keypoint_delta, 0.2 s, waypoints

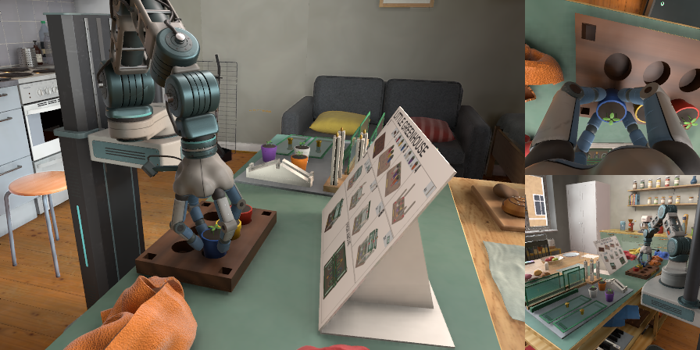R -91 372 680, 9 100 0, 79 -7 61, 44, tips 0 -28 157, 26 0 157, 0 35 157, -38 0 157. Base. Camera 1234, 0 35 94, 100 -1 0

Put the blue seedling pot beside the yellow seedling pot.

R498509500512499509490501492t500507498i491502497m500488496r513502496 B500500500
